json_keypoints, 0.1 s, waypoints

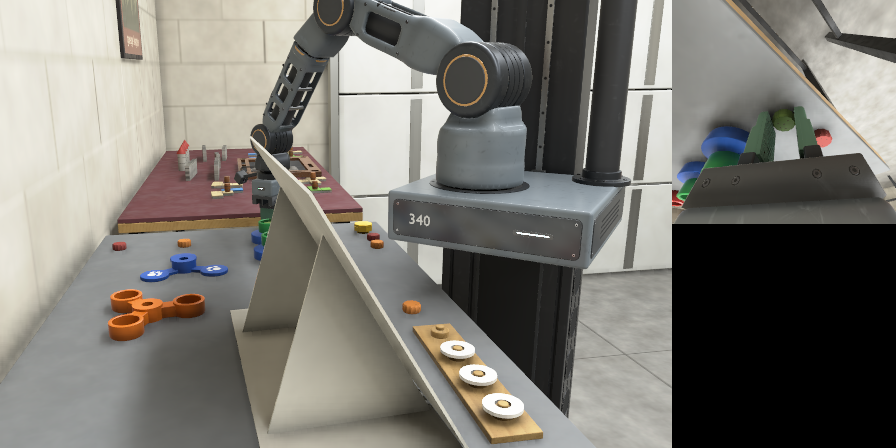R -41 -502 21, 0 0 -100, -99 -10 0, 27. Base. Camera 1015 325 360, -82 -52 -25, -53 85 -1
{"arm": {"points": [-40.9, -502.5, 141.1, -17.6, -500.1, 21.1, -64.1, -504.9, 21.1]}, "base": [0.0, 0.0, 0.000]}

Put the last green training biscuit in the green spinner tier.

{"arm": {"points": [-34.8, -501.2, 163.5, -13.5, -499.6, 43.3, -58.0, -504.0, 43.7]}, "base": [0.4, 0.0, 0.001]}
